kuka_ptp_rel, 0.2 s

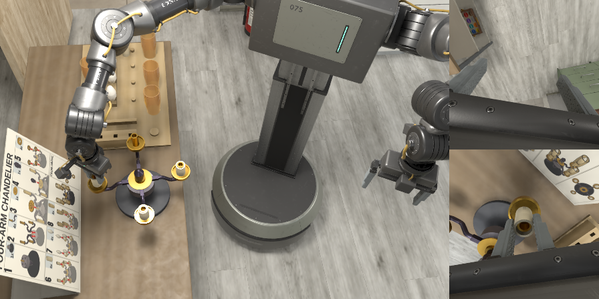R joints 92 38 -122 57 -65 17 -59, 610 -469 167, 0 0 -100, -15 -99 0, 28. L joints 133 34 -123 105 -75 32 155, 506 291 444, 0 0 -100, 0 100 0, 110. Torso joints 896. Base. Camera 1109 33 1369, -52 -13 -85, -34 94 6

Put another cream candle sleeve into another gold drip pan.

R: PTP_REL {A1 -0.90, A2 -0.51, A3 -0.27, A4 -1.15, A5 0.65, A6 0.43, A7 -0.77}
R: GRIP(42.9)
L: PTP_REL {A1 -0.03, A2 -0.06, A3 0.00, A4 -0.06, A5 0.01, A6 0.01, A7 0.00}
